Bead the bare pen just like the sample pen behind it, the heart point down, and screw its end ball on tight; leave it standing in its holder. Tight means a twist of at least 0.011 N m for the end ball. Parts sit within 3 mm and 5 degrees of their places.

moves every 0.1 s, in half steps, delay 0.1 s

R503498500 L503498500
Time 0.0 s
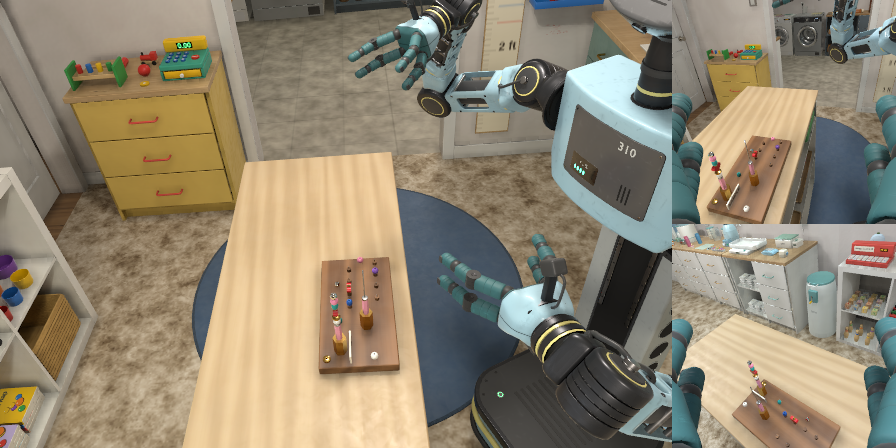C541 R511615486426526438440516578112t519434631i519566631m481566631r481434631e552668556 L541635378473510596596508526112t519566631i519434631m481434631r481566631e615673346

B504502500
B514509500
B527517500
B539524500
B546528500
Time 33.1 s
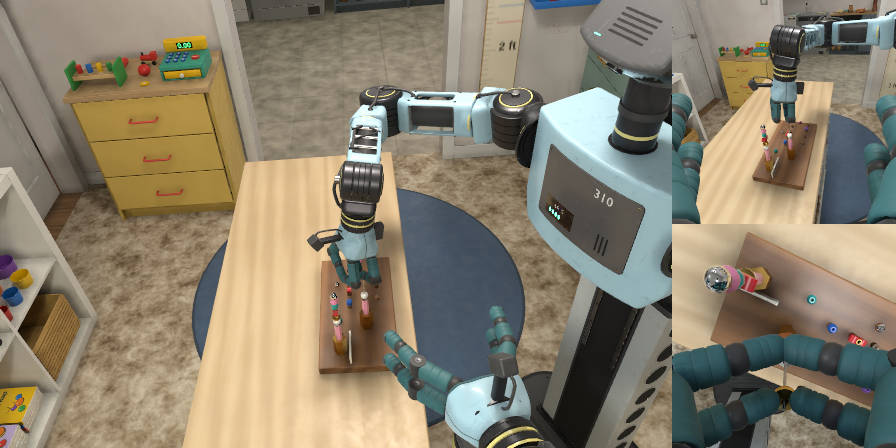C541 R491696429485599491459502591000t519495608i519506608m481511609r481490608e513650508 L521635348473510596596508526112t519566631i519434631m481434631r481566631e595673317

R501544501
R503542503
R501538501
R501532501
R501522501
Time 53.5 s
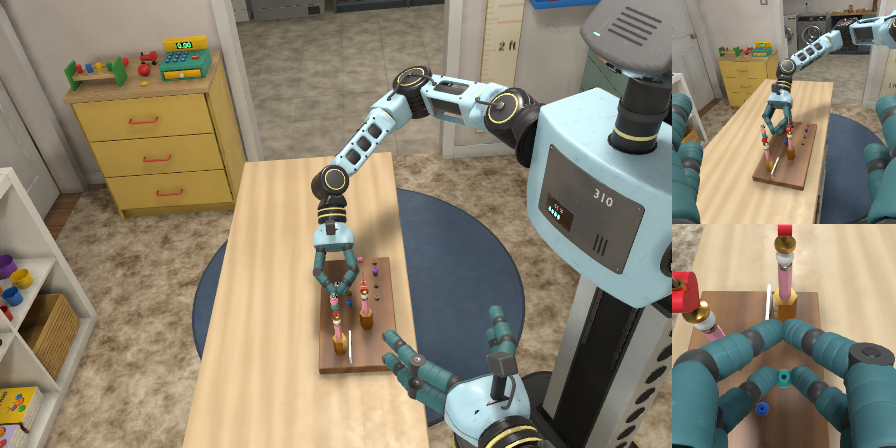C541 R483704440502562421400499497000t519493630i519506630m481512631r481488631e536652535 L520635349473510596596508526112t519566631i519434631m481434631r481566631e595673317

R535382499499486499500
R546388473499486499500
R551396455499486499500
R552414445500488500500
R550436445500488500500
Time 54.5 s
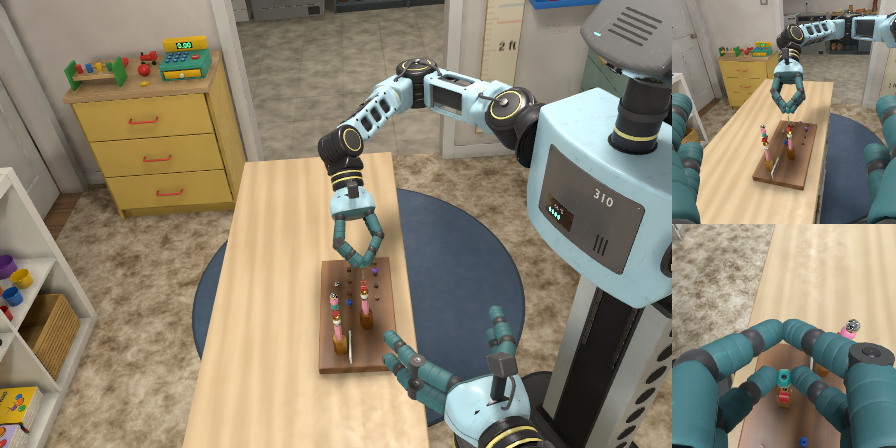C541 R497681430512562422401500485000t519493630i519506630m481512631r481488631e535649535 L520635348473510596596508526112t519566631i519434631m481434631r481566631e594673317

hold
hold
R503504500506500506500
R503510497510500510500
R503514497
R503516497
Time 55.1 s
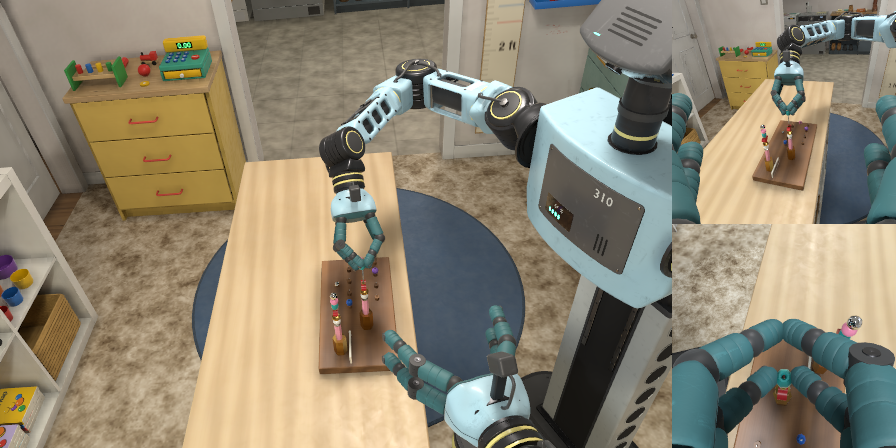C541 R497682429510565424401497485000t519493630i519506630m481512631r481488631e535649535 L520635348473510596596508526112t519566631i519434631m481434631r481566631e594673317

R503526500
R501538501r500510497
R501542501
R501538501
R503524500
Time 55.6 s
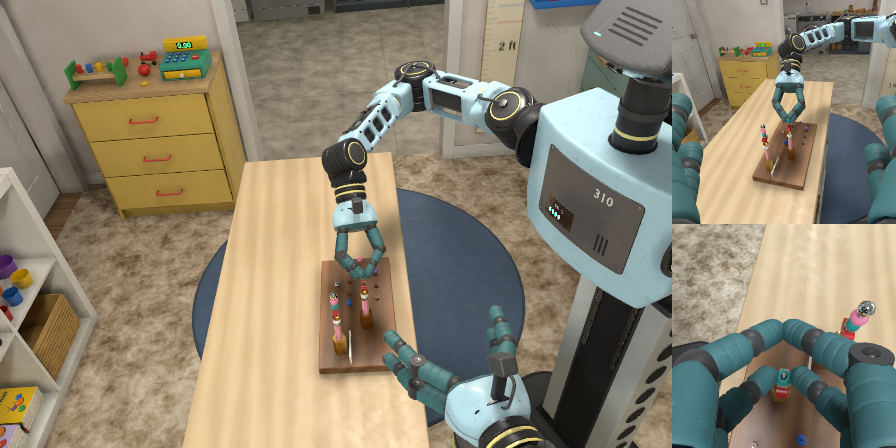C541 R497689429510565425401496484000t519493630i519506630m481512631r481488631e534651534 L520635348473510596596508526112t519566631i519434631m481434631r481566631e594673317

Rr500510496
hold
hold
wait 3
Rt500502499i500497498m500492497r500508496
Rt500496501i500504500m500499499r500502498
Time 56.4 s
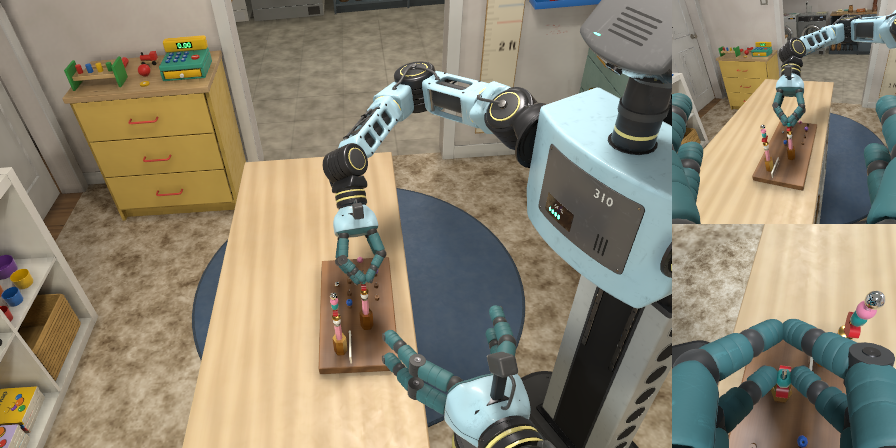C541 R497691429509565425401496485000t519493630i519506630m481512631r481488631e534651534 L520635348473510596596508526112t519566631i519434631m481434631r481566631e594673317

Rt500489501i500511501m500506500r500495499
Rt500487501i500514501m500508500r500492500
Ri500511501m500508500r500492500
Rm500505500
Rt500499500m500502500r500498500
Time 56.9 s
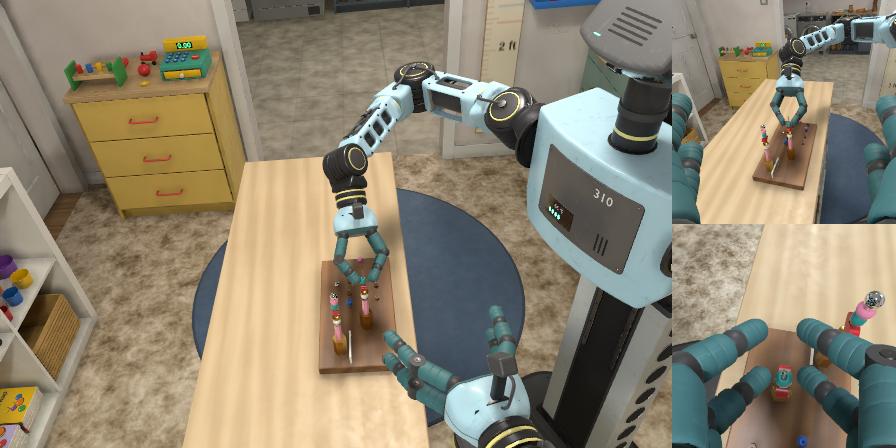C541 R497691429509565425401496485022t519480631i519518631m481519631r481481631e534651534 L520635348473510596596508526112t519566631i519434631m481434631r481566631e594673317

hold
R500498514
R496494540
R494500572
R493512597500502500500
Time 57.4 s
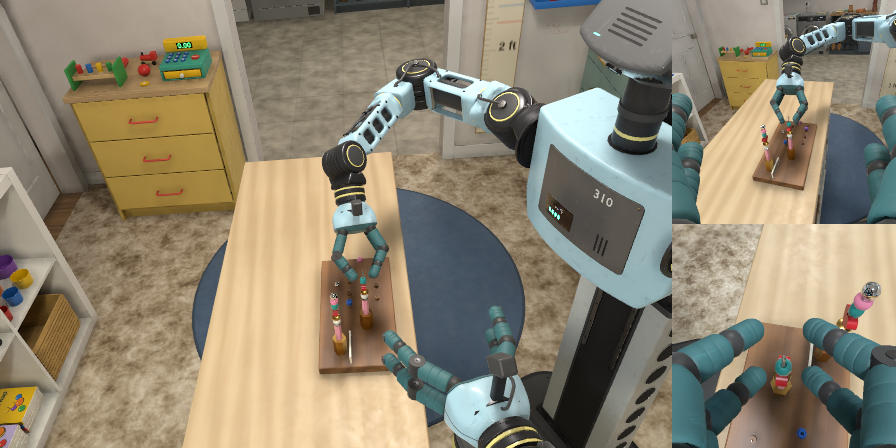C541 R496691435509565425401496485024t519480631i519520631m481520631r481480631e538648537 L520635348473510596596508526112t519566631i519434631m481434631r481566631e594673317

R494534613
R497556616500504497500
R499572615500504497500
R500576613500504497500
R500572613500504497500
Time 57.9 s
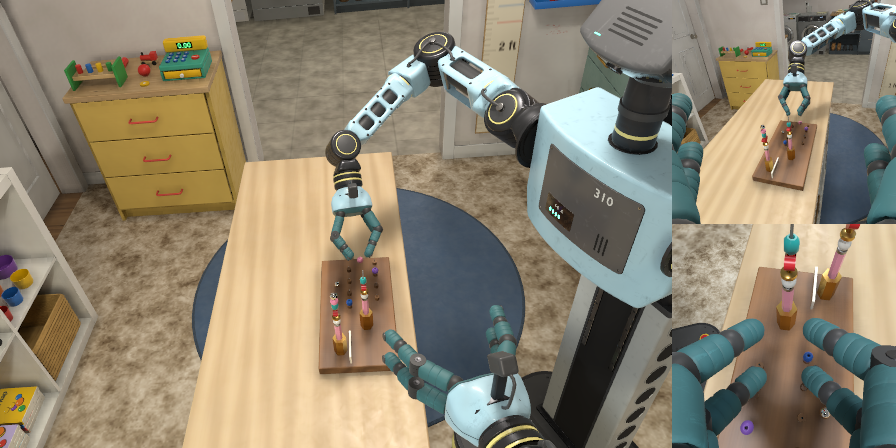C541 R495703459508565424401498487024t519480631i519520631m481520631r481480631e548638542 L520635348473510596596508526112t519566631i519434631m481434631r481566631e594673317

R501564609500504497500
R502554598
R502548578501502499500
R503534552
R502520528
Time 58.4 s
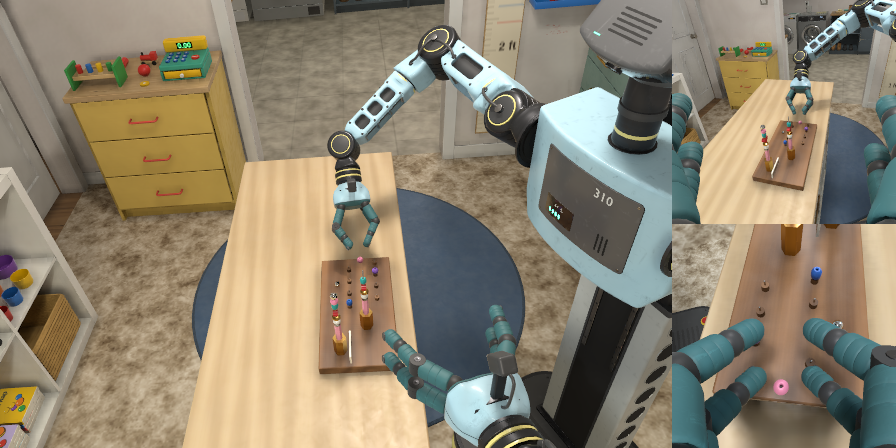C541 R494714478507564424401499490024t519480631i519520631m481520631r481480631e550637543 L520635349473510596596508526112t519566631i519434631m481434631r481566631e594673317

hold
hold
hold
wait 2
R503512494
R505526487499500499500
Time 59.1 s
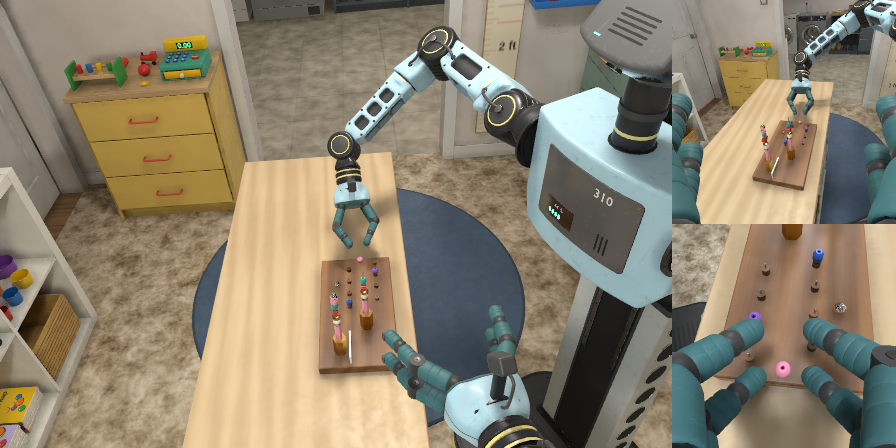C541 R494716480508565424401499490024t519480631i519520631m481520631r481480631e550637543 L520635349473510596596508526112t519566631i519434631m481434631r481566631e594673317

R506536483
R506538483
R505534487
R504526490
R503514494
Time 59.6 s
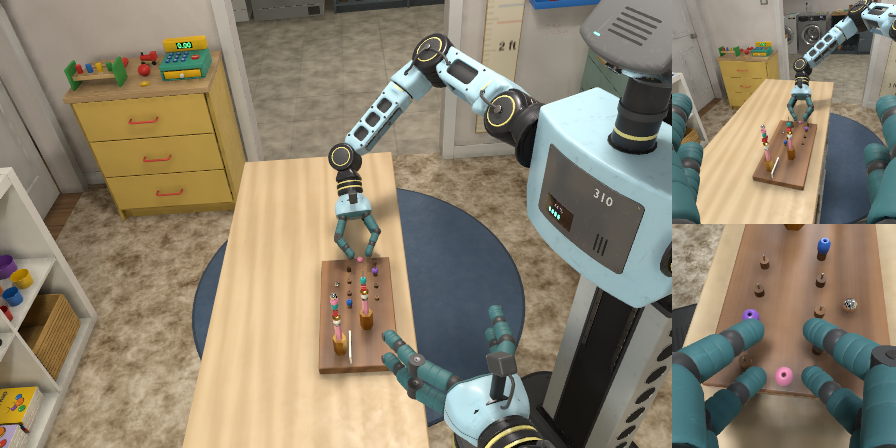C541 R495722477508564424401500489024t519480631i519520631m481520631r481480631e547641542 L520635349473510596596508526112t519566631i519434631m481434631r481566631e594673317

hold
hold
hold
Rt500504500i500495500m500495500r500504500
hold
Rt500504500m500495500r500504500
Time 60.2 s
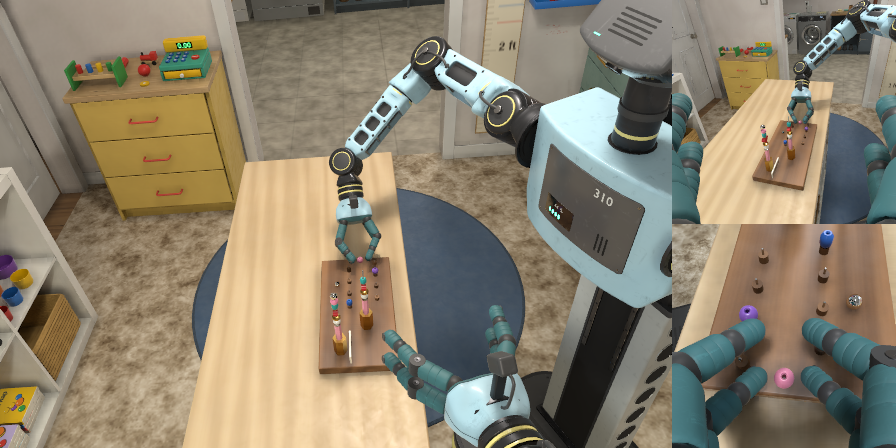C541 R495724476508564424401500490018t519483631i519517631m481518631r481482631e547642542 L520635349473510596596508526112t519566631i519434631m481434631r481566631e594673317

Rt500504500i500495500m500495500r500504500
Rt500504500i500495500m500495500r500504500
Rt500504500i500495500m500495500r500504500
Rt500504500i500495500m500497500r500504500
Rt500504500i500495500m500500499r500499500
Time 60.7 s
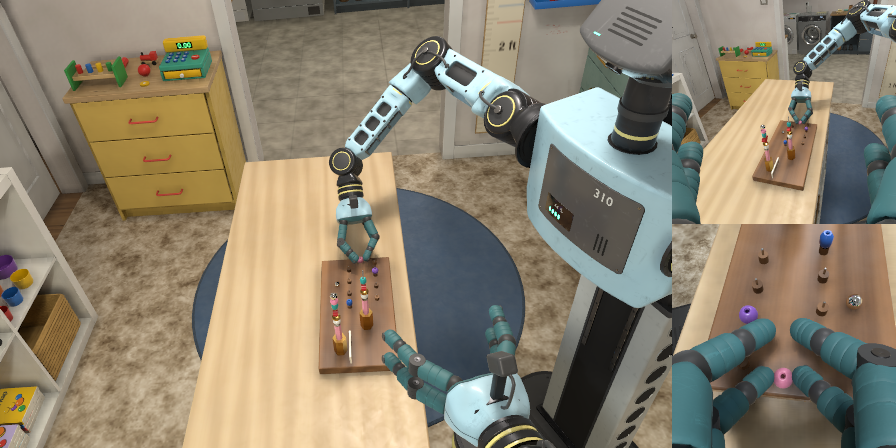C541 R495724476508564424401500490007t519488631i519511631m481513632r481485631e547642542 L520635349473510596596508526112t519566631i519434631m481434631r481566631e594673317

Rt500505500i500495500m500500499r500499500
Rt500505500i500495500
Rt500505500
Rt500501499i500497499m500496499r500505499
R501496499t500503498i500492496m500492497r500509497
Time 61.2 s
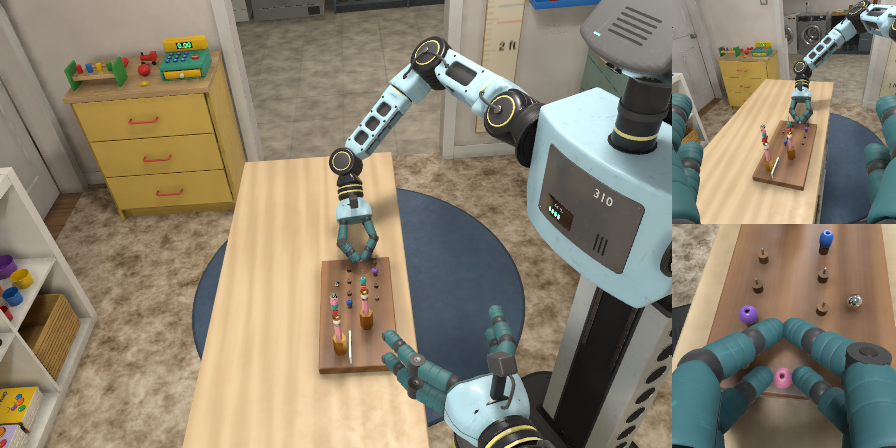C541 R495724476508564424401500490000t519493631i519507632m481513631r481485631e547642542 L520635349473510596596508526112t519566631i519434631m481434631r481566631e594673317

R502472496t500503497m500492497r500509496
R503446489t500505498i500491496m500491497r500510497
R502420465r500509497
R503406436
R502400415499498499500
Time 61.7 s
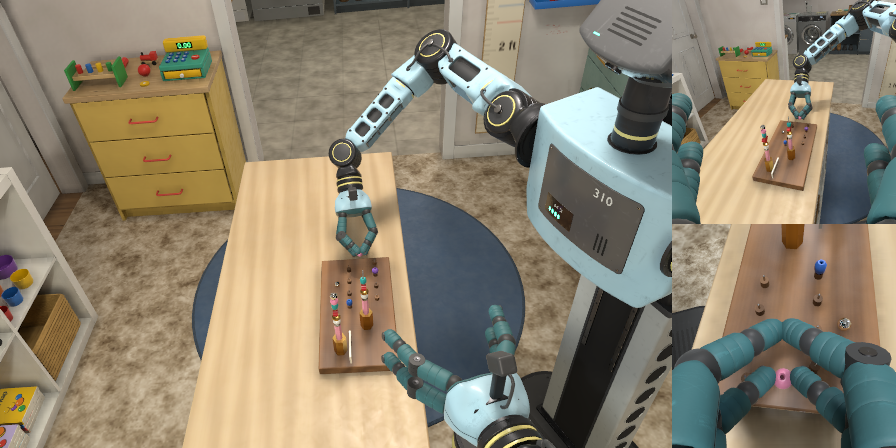C541 R495715473508564424401500490000t519493631i519505631m481512631r481487631e549639543 L520635349473510596596508526112t519566631i519434631m481434631r481566631e594673317

R502400404497496500500
R503402398496496498500
R501402397496496498500
R503402395497496500500
R504406397497496500500
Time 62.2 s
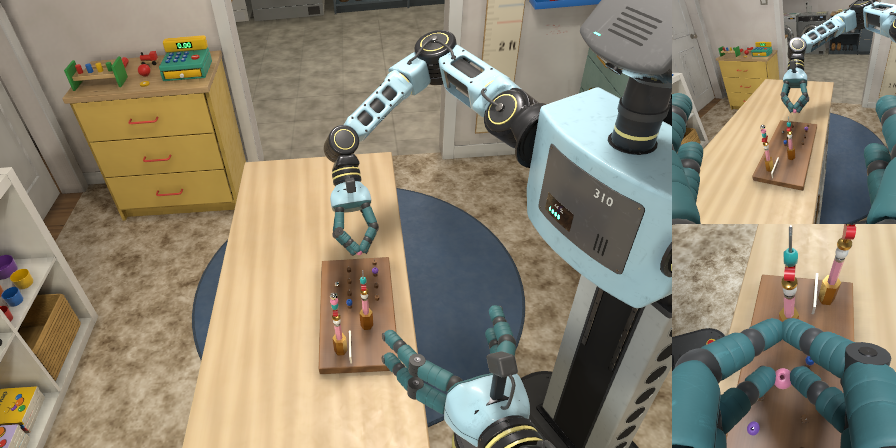C541 R495692450511564423401501487000t519493631i519505631m481511631r481487631e545640541 L520635349473510596596508526112t519566631i519434631m481434631r481566631e594673317

R507414400
R507430405496498501500
R509464422e454534472
R511496445
R508510470497500500500
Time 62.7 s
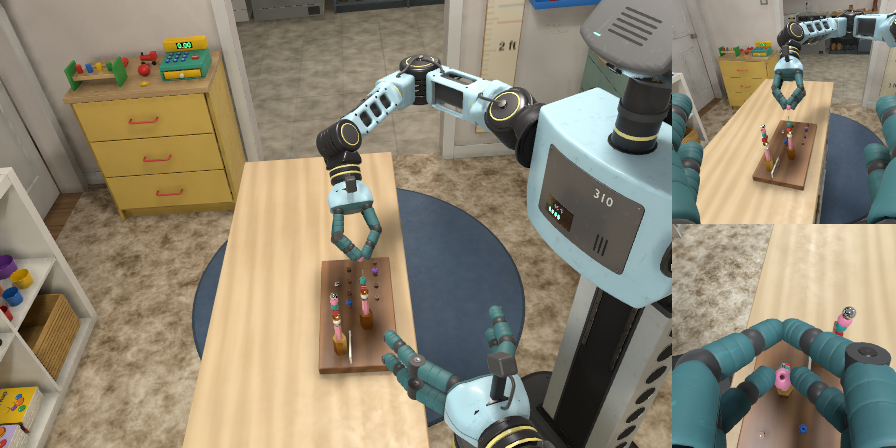C541 R496680432512563423401500485000t519493631i519505631m481511631r481487631e537648536 L520635348473510596596508526112t519566631i519434631m481434631r481566631e594673317

hold
hold
hold
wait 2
R501506499503500500500
R500510500506500500500
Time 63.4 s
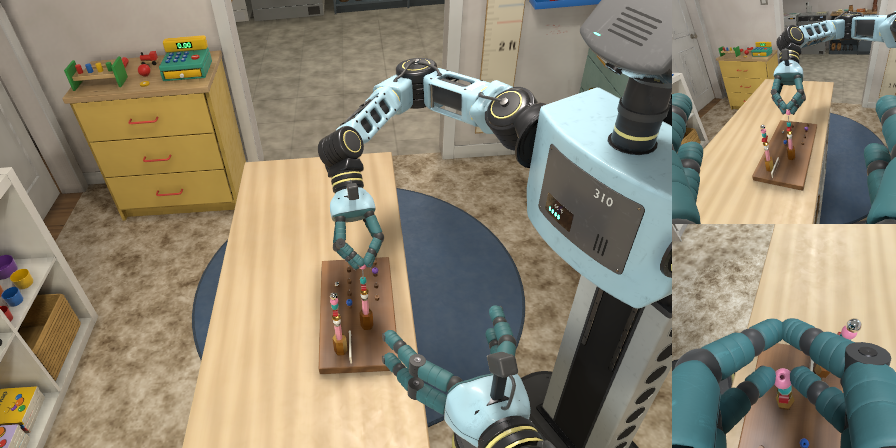C541 R497681429512562422401500485000t519493631i519505631m481511631r481487631e535649535 L520635348473510596596508526112t519566631i519434631m481434631r481566631e595673317

R500514500
R500516500
R503520500
R503524500
R503522500
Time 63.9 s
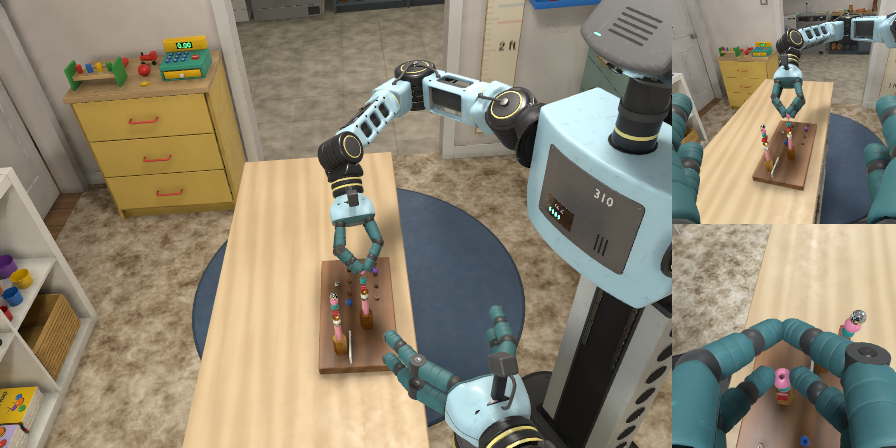C541 R497685429512564424401501485000t519493631i519505631m481511631r481486631e534650534 L521635348473510596596508526112t519566631i519434631m481434631r481566631e594673317

R503520500
hold
hold
hold
hold
hold
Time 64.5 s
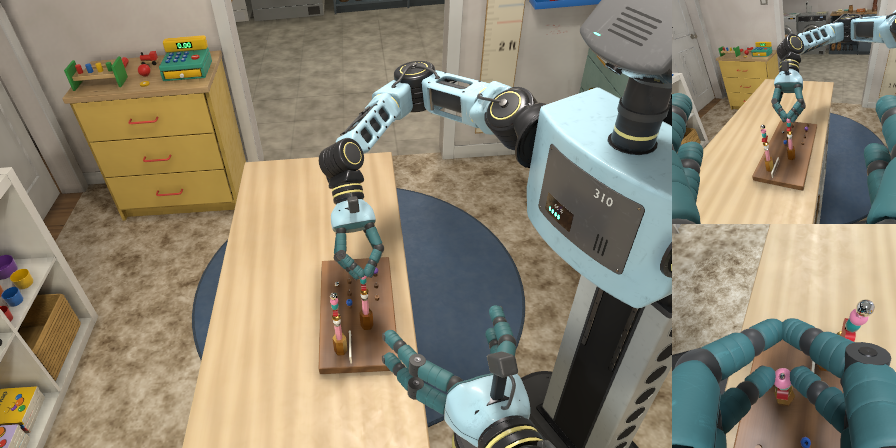C541 R497688429512564424401501485000t519493631i519505631m481511631r481486631e534651534 L520635348473510596596508526112t519566631i519434631m481434631r481566631e594673317

Re499516496
Re500530494
Re502540493
Re503546492
Re505556487
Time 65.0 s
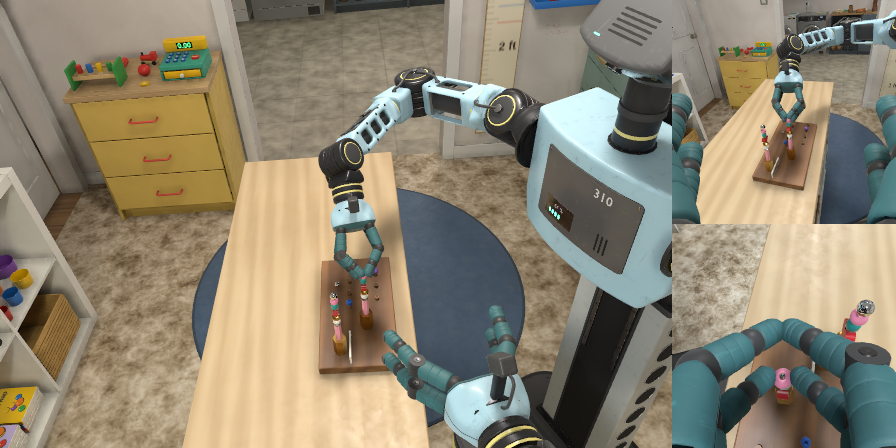C541 R497688429512564424401501485000t519493631i519505631m481512631r481487631e535656534 L520635348473510596596508526112t519566631i519434631m481434631r481566631e595673317

Re506568483
Re509578478
Re509584469
hold
hold
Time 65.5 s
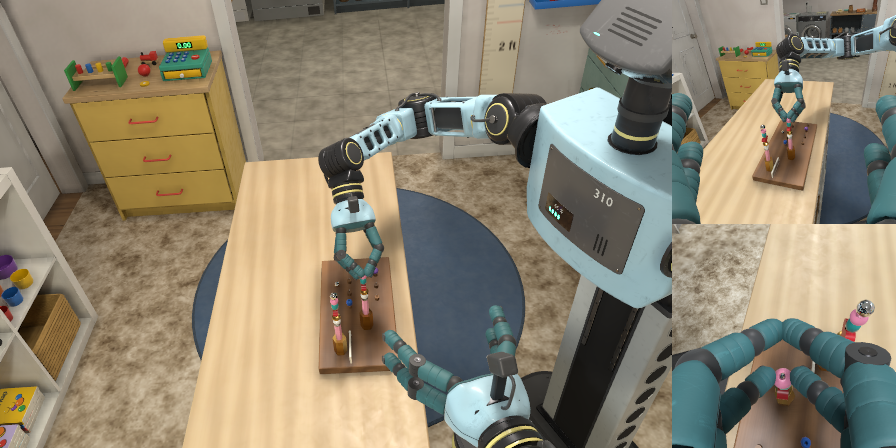C541 R497688429512564424401501485000t519493631i519505631m481511631r481487631e537671530 L520635348473510596596508526112t519566631i519434631m481434631r481566631e595673317

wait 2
Ri500493497
Rt500502499i500497498m500495498r500506498
Rt500495500i500505499m500501499r500501499
Rt500490500i500511500m500505500r500497500
Rt500490500i500511500m500506500r500496500
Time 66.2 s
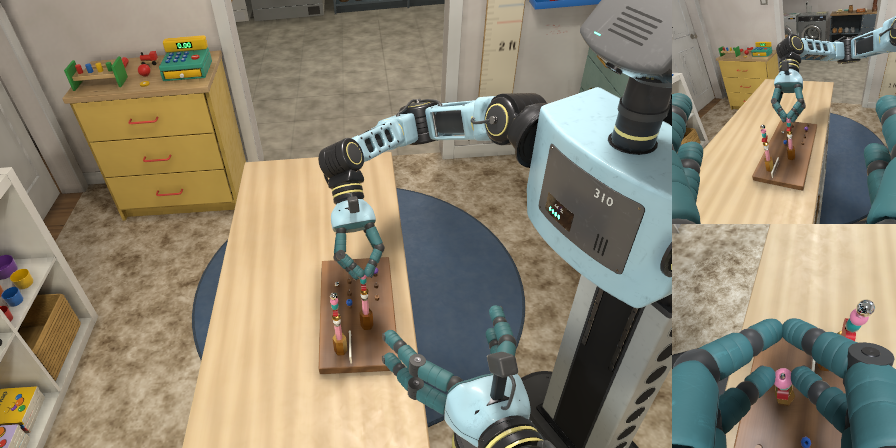C541 R497688429512564424401501485004t519489631i519509630m481513631r481486631e537671529 L520635348473510596596508526112t519566631i519434631m481434631r481566631e595673317

Ri500509501m500505501r500496500
Rm500503500
Rm500501500r500499500
R501496501
R500476506
R500456511
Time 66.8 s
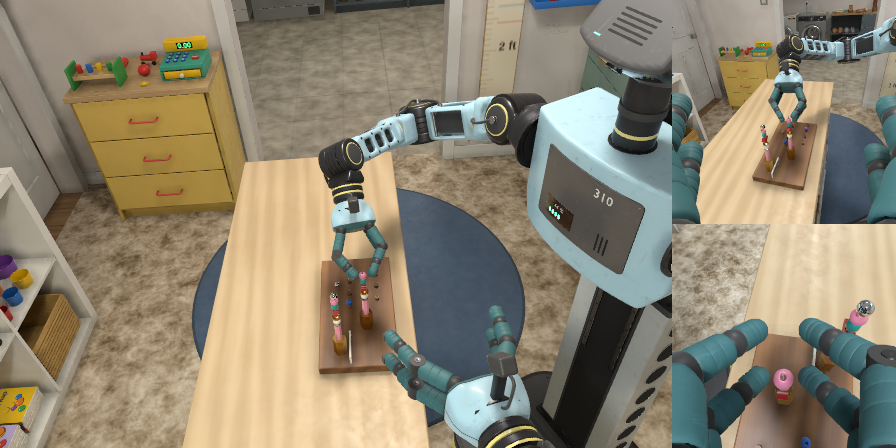C541 R497688429512564424401501485019t519482631i519517631m481518631r481482631e537671529 L520635348473510596596508526112t519566631i519434631m481434631r481566631e595673317

R497454525497508503500e509478519
R493472539494518503500e533476535
R490502545490530504500
R490524545489538505500
R490542545489542505500
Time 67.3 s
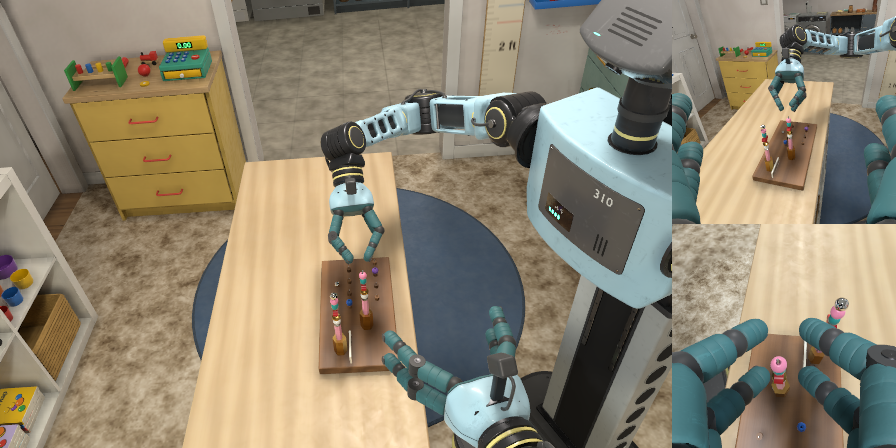C541 R495682435504562421400499494019t519482631i519517631m481518631r481482631e541667534 L520635348473510596596508526112t519566631i519434631m481434631r481566631e595673317

R489552546489544505500
R486558549487544504500
R487562551487544504500
R487562551489546505500
R487562551489546505500
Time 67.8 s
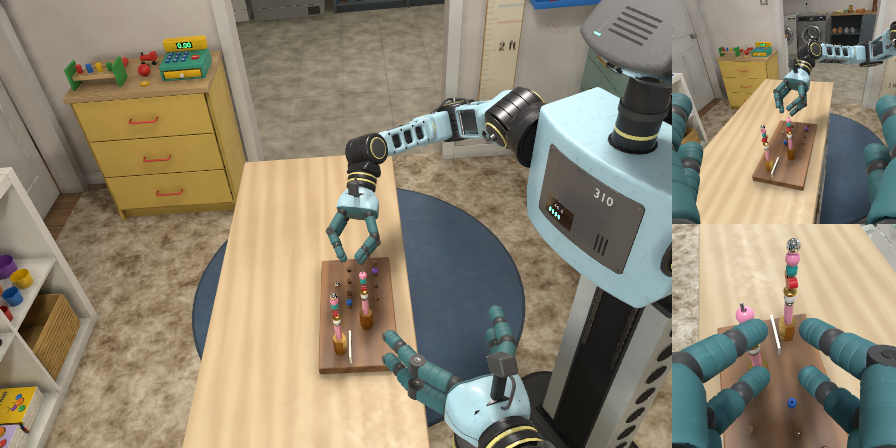C541 R491692445477553419403497526019t519482631i519518631m481518631r481482631e562678537 L520635348473510596596508526112t519566631i519434631m481434631r481566631e594673317

R487562551489546505500
R489562549487544507500
R489562546487544507500
R489562546489544505500
R489560544489542505500
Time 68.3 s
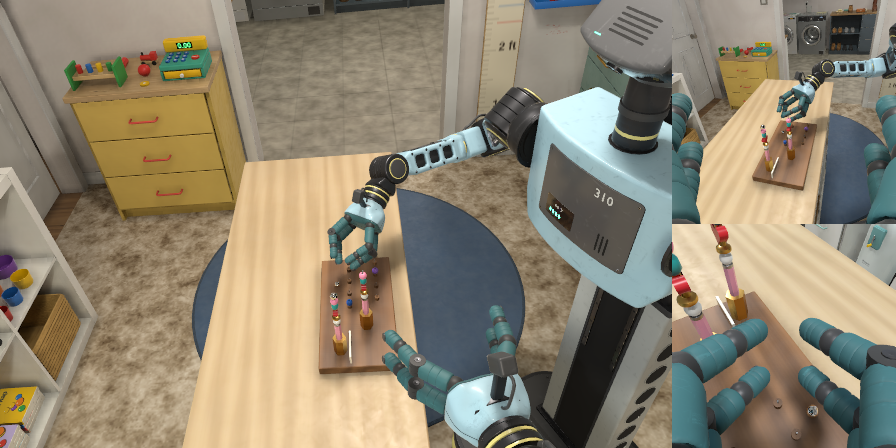C541 R487707457446543428419497559019t519482631i519518631m481518631r481482631e586688531 L520635348473510596596508526112t519566631i519434631m481434631r481566631e594673317

R489556538490538504500
R492540527491526503500
R495520513496514501500
R500506506
hold
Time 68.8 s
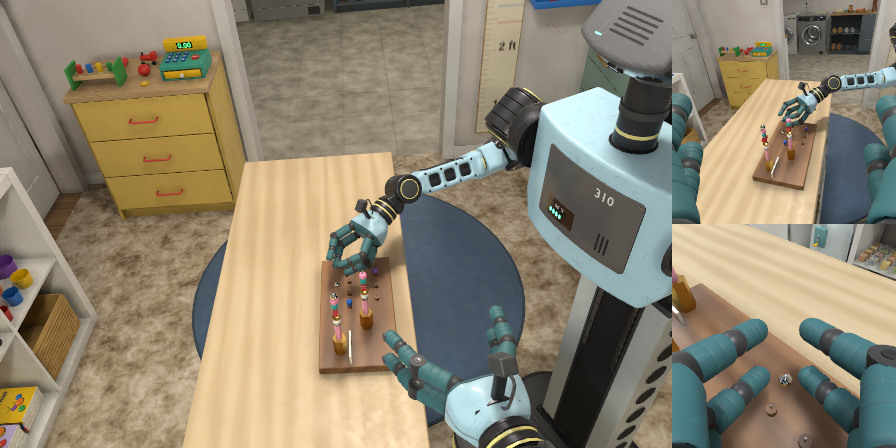C541 R484716463431537438433500574019t519482631i519518631m481518631r481482631e594692525 L520635348473510596596508526112t519566631i519434631m481434631r481566631e594673317

hold
R497512494
R492526491
R488536487
R486538488e477510497
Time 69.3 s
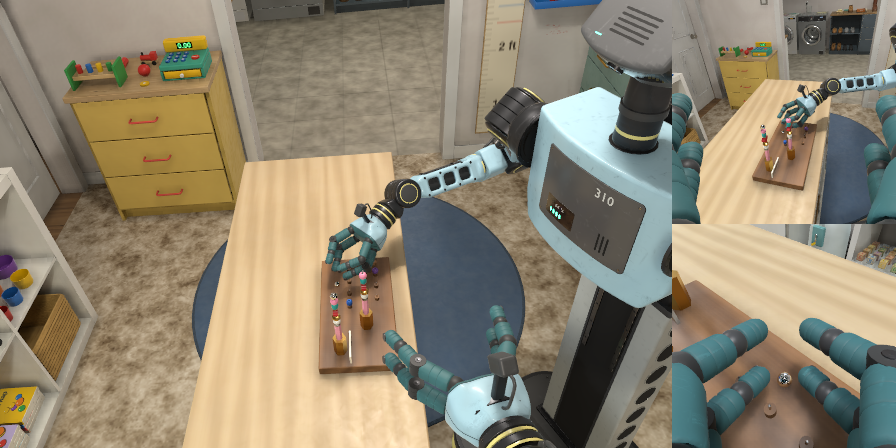C541 R483718462431537438433500575019t519482631i519518631m481518631r481482631e593693524 L521635348473510596596508526112t519566631i519434631m481434631r481566631e594673317

R490532490
R493526493
hold
R499506499
hold
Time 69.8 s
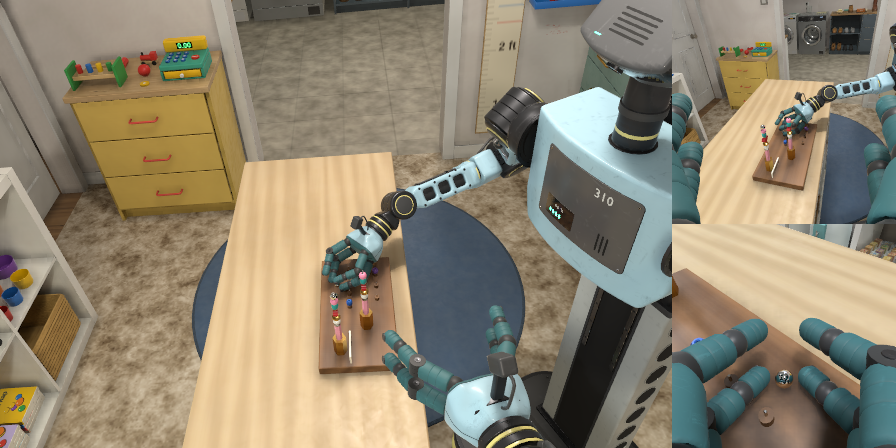C541 R481724460431537438433500575019t519482631i519518631m481518631r481482631e589694523 L520635348473510596596508526112t519566631i519434631m481434631r481566631e594673317

hold
R503500500
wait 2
Rt500504500i500495500m500495500r500505500
hold
Ri500495500r500505500
Rt500504501i500495500m500495500r500506500
